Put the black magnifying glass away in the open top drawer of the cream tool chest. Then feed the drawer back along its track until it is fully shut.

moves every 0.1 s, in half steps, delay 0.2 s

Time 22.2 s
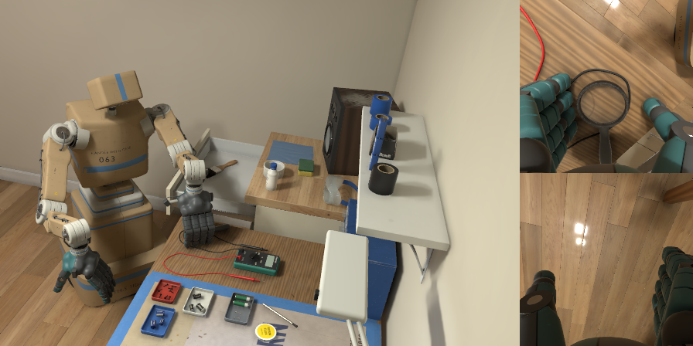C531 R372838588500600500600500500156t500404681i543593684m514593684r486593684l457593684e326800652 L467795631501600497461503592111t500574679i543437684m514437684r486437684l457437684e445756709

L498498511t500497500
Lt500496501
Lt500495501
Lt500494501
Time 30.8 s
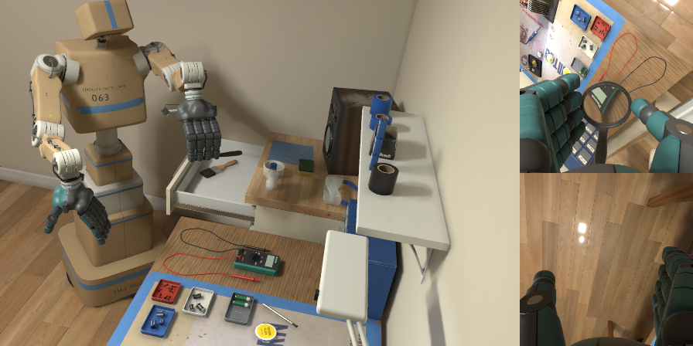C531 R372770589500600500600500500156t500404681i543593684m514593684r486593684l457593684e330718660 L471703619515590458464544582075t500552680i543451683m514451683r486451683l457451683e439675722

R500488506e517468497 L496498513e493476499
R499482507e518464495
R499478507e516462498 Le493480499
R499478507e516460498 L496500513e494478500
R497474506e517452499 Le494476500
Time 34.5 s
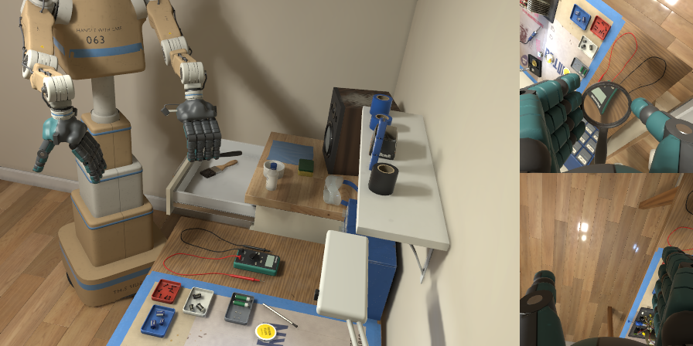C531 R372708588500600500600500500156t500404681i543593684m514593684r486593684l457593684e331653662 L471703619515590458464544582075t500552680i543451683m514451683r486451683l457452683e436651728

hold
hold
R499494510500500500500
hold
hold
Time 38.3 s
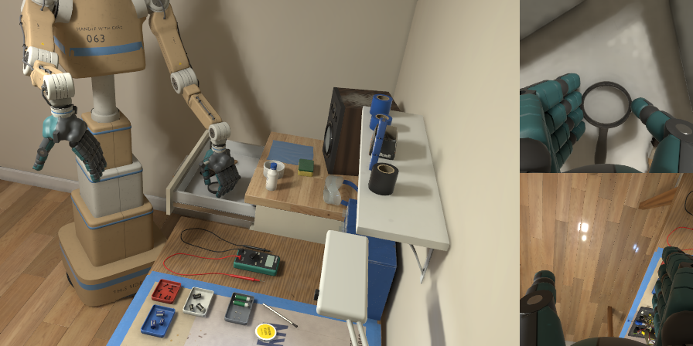C531 R372707588500600500600500500156t500404681i543593684m514593684r486593684l457593684e332651662 L485799717500600500420501560075t500552680i543451683m514451683r486451683l457451683e439703781

hold
hold
L499498501
L497504503
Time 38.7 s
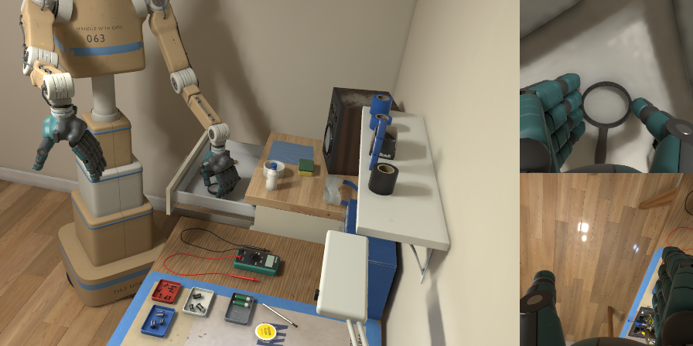C531 R372707588500600500600500500156t500404681i543593684m514593684r486593684l457593684e332651662 L485799717501600499420501560075t500552680i543451683m514451683r486451683l457451683e439703781

L497506503
L497506503
L497504500
R497498506 L497494503
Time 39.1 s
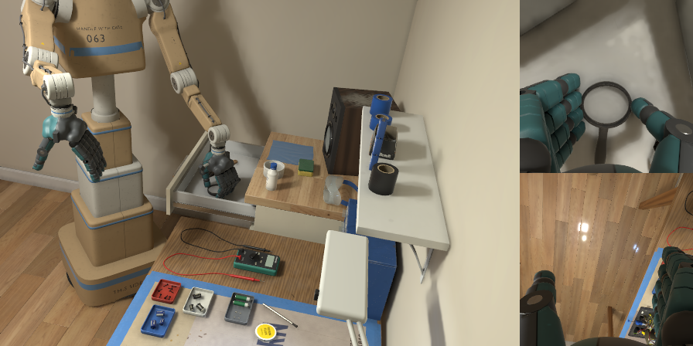C531 R372707588500600500600500500156t500404681i543593684m514593684r486593684l457593684e332651662 L485801717501600499420501560075t500552680i543451683m514451683r486451683l457452683e439702780

L497494503
hold
hold
hold
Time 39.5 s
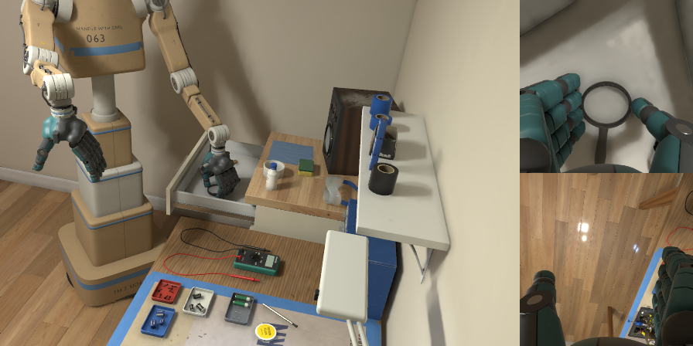C531 R372707588500600500600500500156t500404681i543593684m514593684r486593684l457593684e332651661 L485801717501600499420501560075t500552680i543451683m514451683r486451683l457452683e439702780

hold
L499496501t500480497i500509499m500509499r500509499l500509499
Lt500495500i500502500m500502500r500502500l500502500
Lt500501500i500499500m500499500r500499500l500499500
Lt500501500i500498500m500498500r500498500l500498500
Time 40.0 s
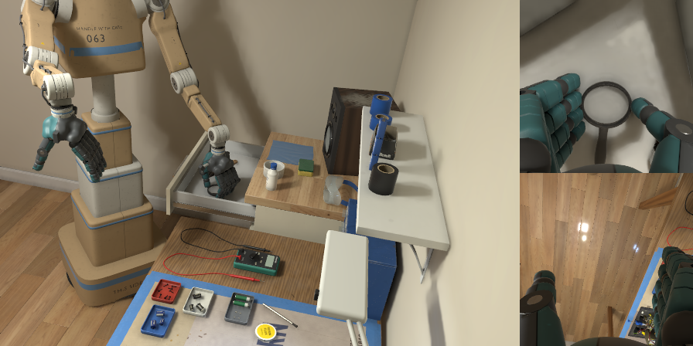C531 R372707588500600500600500500156t500404681i543593684m514593684r486593684l457593684e332651661 L485801717501600499420501560076t500553680i543451683m514451683r486451683l457451683e439702780

Lt500502500i500498500m500498500r500498500l500498500
Lt500502500i500498500m500498500r500498500l500498500
Lt500506500i500494500m500494500r500493500l500494500
Lt500508501i500493500m500493500r500491500l500493500
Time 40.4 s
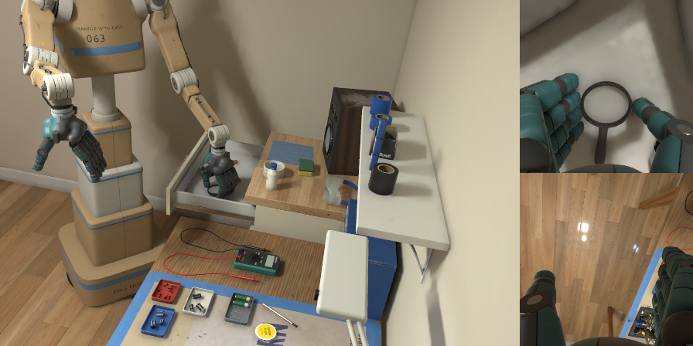C531 R372707588500600500600500500156t500404681i543593684m514593684r486593684l457593684e332651661 L485801716501600499420501560081t500555680i543449683m514449683r486449683l457449683e439702780

Lr500493500
Lt500504501r500497500
hold
hold
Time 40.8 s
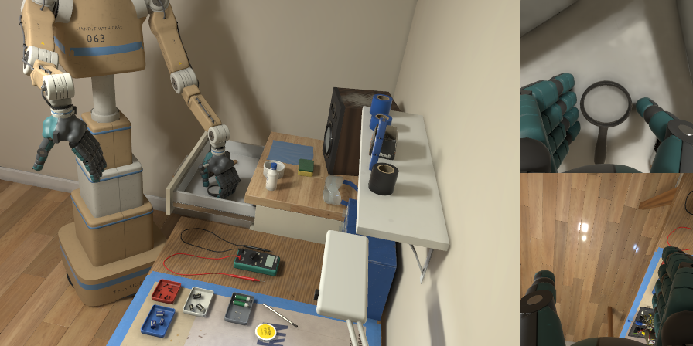C531 R372707588500600500600500500156t500404681i543593684m514593684r486593684l457593684e332651661 L485801716501600499420501560094t500562681i543442683m514442683r486442683l457442683e439702780

Lt500501500
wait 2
L499474501t500504500i500497500m500497500r500497500l500497500
L499450501t500505500
L500426503t500503500i500497500m500497500r500497500l500497500
L499414504t500501500
L493402507
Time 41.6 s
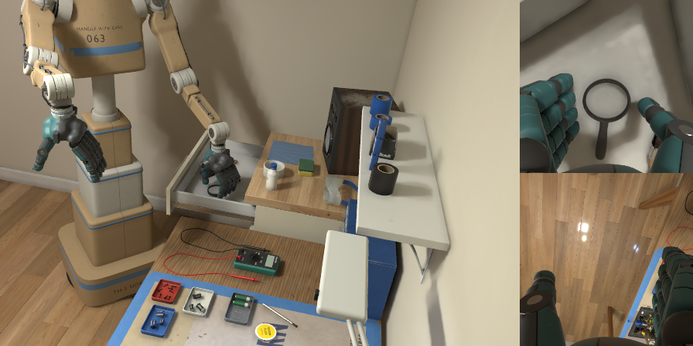C531 R372707588500600500600500500156t500404681i543593684m514593684r486593684l457593684e332651661 L485794716501600499420501560099t500565681i543440683m514440683r486440683l457440683e438704784

L483402515
L473418526497506500500
L463438534494514497500
L457460540491522495500
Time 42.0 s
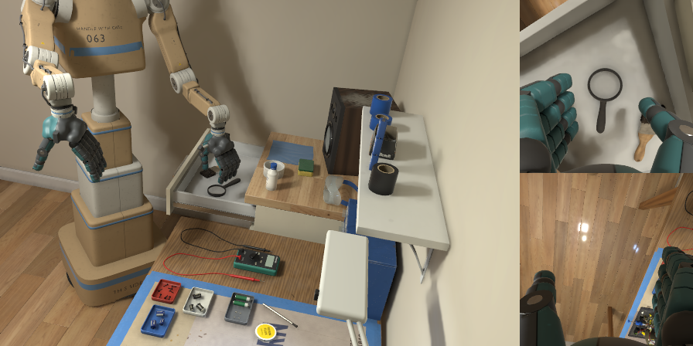C531 R372707588500600501600500500156t500404681i543593684m514593684r486593684l457593684e332651661 L481772719502600497421504562100t500565681i543439683m514439683r486439683l457439683e436707793

L456476538490528493500
R497496506 L449486545488532492500
L444490551487532490500
L437492556487532490500
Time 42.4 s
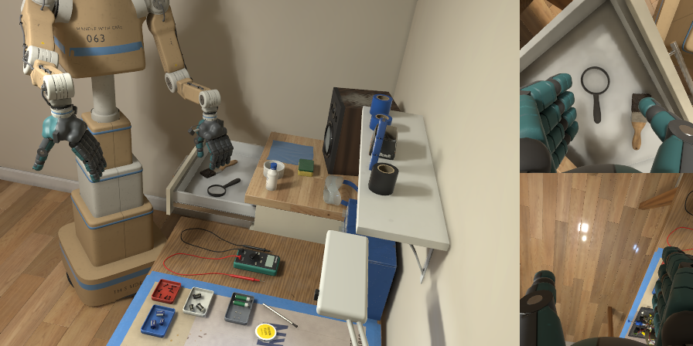C531 R372707588500600501600500500156t500404681i543593684m514593684r486593684l457593684e332650661 L473766726507599489433512573100t500565681i543439683m514439683r486439683l457439683e425713807

L435492557487532490500
L434492559487532490500
L435492560487532490500
L435492560486532489500
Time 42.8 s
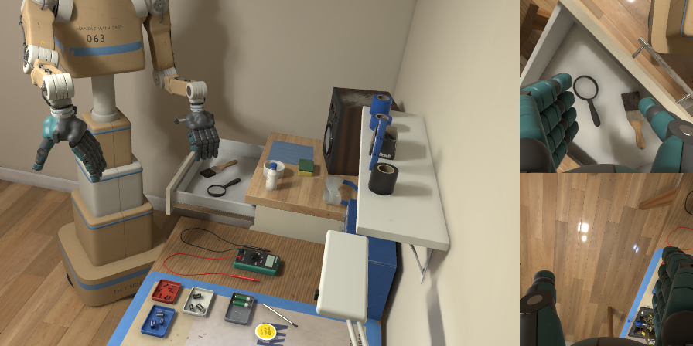C531 R372707588500600501600500500156t500404681i543593684m514593684r486593684l457593684e332650661 L460764738511597477455525585100t500565681i543439683m514439683r486439683l457439683e405715824

L434494559486532489500
L434494559487532490500
L437492559487532490500
L438492560486532492500
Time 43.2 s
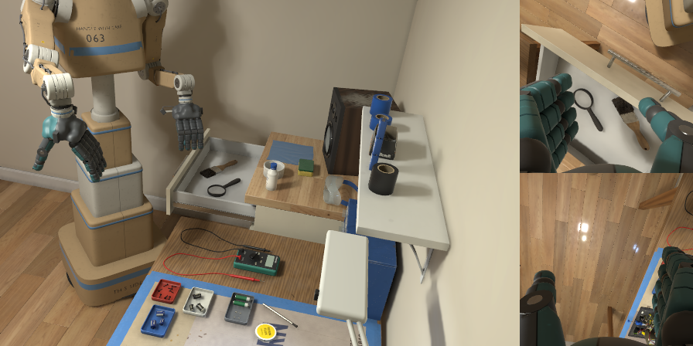C531 R372707588500600500600500500156t500404681i543593684m514593684r486593684l457593684e333649661 L446762750512593464479538590100t500565681i543439683m514439683r486439683l457439683e383709840

L440494558486532492500
L444496557484530491500
L446502551484530491500
L453514547487530490500
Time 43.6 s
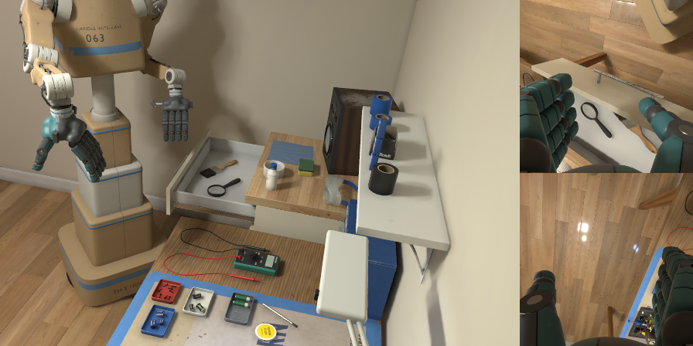C531 R372707588500600501600500500156t500404681i543593684m514593684r486593684l457593684e333649661 L431761763508587451508549587100t500565681i543439683m514439683r486439683l457439683e367697854

L463528539488526492500
L470558532493516496500
L477586525
L488598513
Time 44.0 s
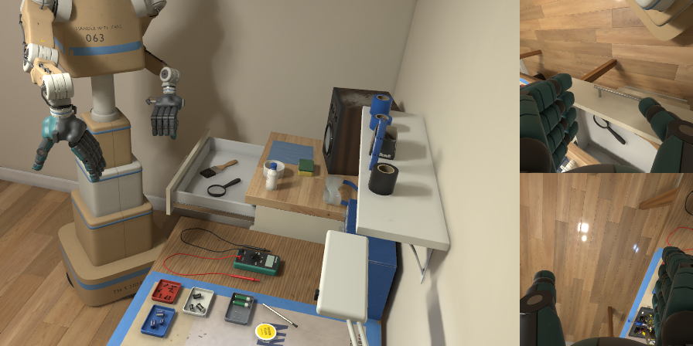C531 R372707588500600501600500500156t500404681i543593684m514593684r486593684l457593684e333649661 L423766771504582443526554580100t500565681i543439683m514439683r486439683l457439683e362689862

L497600506
L503600503
L504600504
L504590504
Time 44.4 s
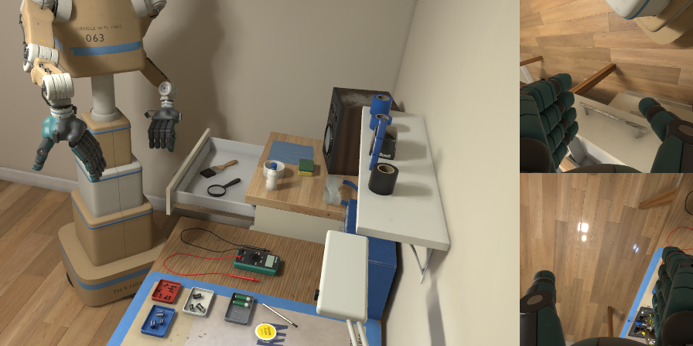C531 R372707588500600500600500500156t500404681i543593684m514593684r486593684l457593684e333649661 L421788772503582442527555579100t500565681i543439683m514439683r486439683l457439683e366694858

R499496504 L502576504
R499496504 L500562503
L500546503
L500524503
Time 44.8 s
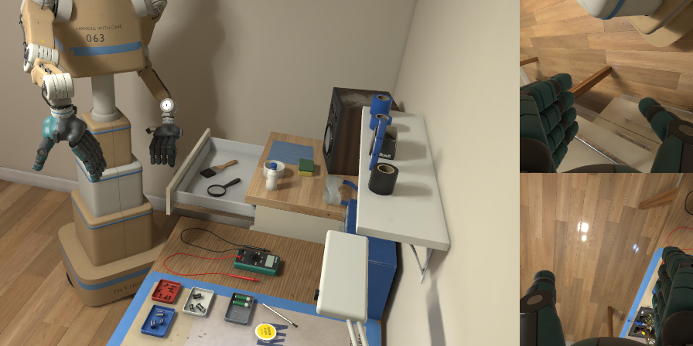C531 R372707588500600500600500500156t500404681i543593684m514593684r486593684l457593684e333649661 L422807773503581442526555579100t500565681i543439683m514439683r486439683l457439683e374701853

hold
hold
hold
L513498498501500499500
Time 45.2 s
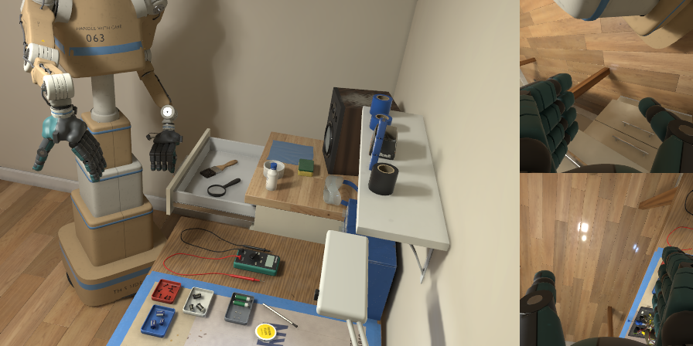C531 R372707588500600500600500500156t500404681i543593684m514593684r486593684l457593684e333649661 L422812773503582442526555579100t500565681i543439683m514439683r486439683l457439683e376702852

L530498495504498496500
L546496492507496493500
L561494491508496491500
L575494488511496491500
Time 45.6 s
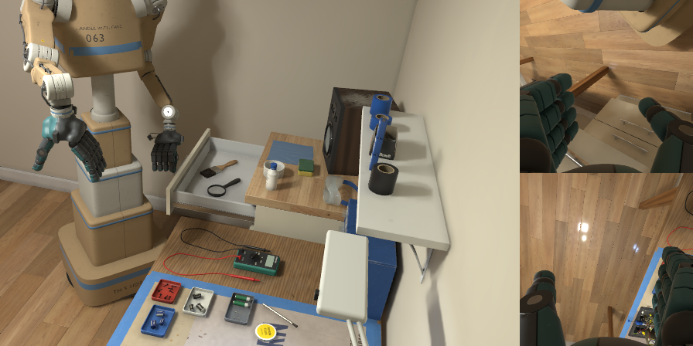C531 R372707588500600500600500500156t500404681i543593684m514593684r486593684l457593684e333649661 L427812771507583445527552581100t500565681i543439683m514439683r486439683l457439683e378703851

L584494486514494488500
L600492481512492487500
L598492480512492487500
L597492481512492487500
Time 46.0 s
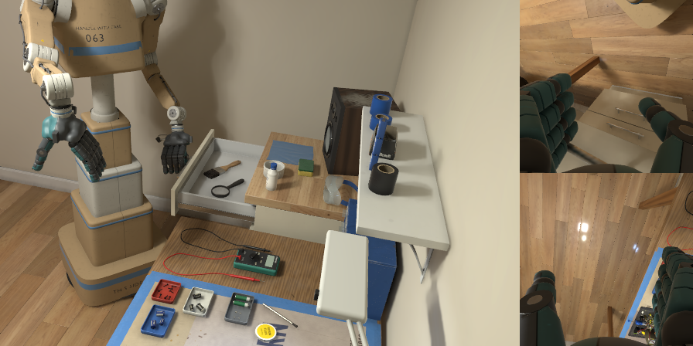C531 R372707588500600500600500500156t500404681i543593684m514593684r486593684l457593684e333648661 L442812769514587452528543586101t500565681i543439683m514439683r486439683l457439683e388706849

L593492483512490487500
L593492483512492487500
L593492483514492488500
L594490482515492487500
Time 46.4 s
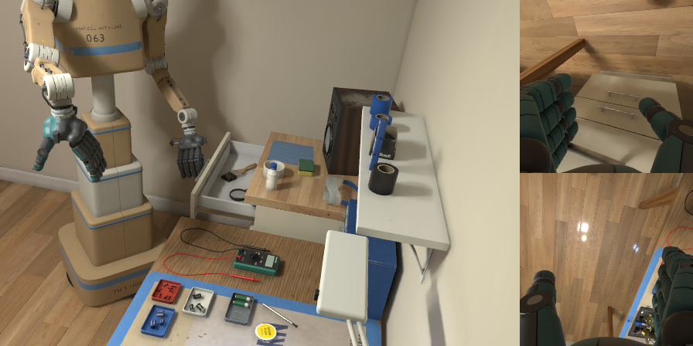C531 R372707588500600500600500500156t500404681i543593684m514593684r486593684l457593684e333649661 L463811766525589461528532590101t500565681i543439683m514439683r486439683l457439683e400710843

L594492484514492485500
L593492483512492487500
L593492483512492487500
R497496506 L593492483512492487500
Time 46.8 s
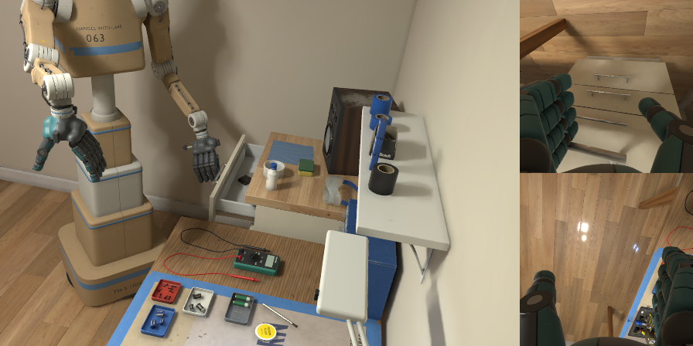C531 R372707588500600500600500500156t500404681i543593684m514593684r486593684l457593684e333649661 L483810763535589471527520594101t500565681i543439683m514439683r486439683l457439683e413712835

L591492484514492488500
L584492486514492488500
L575494488512492490500
L561494491508494491500
